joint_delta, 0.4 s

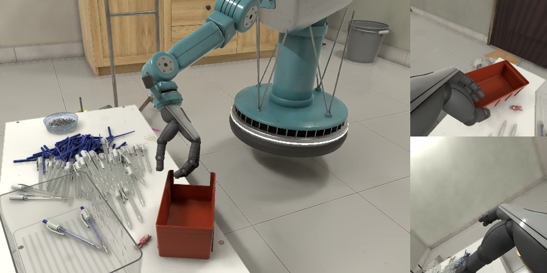R joints 23 31 -36 141 -7 -46 108, 519 -42 699, 35 88 -31, 93 -37 0, 96, tips 15 -12 123, 21 106 124, 4 106 125. L joints 58 7 41 45 125 65 -25, 567 577 391, 46 46 -76, 88 -36 32, 24, tips 14 -26 124, 21 -65 124, 4 -67 125. Torso joints 21. Camera 653 1207 824, -22 -85 -48, -97 23 3

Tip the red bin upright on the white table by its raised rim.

L444418503782525621351538t501519500i500479500m500481500
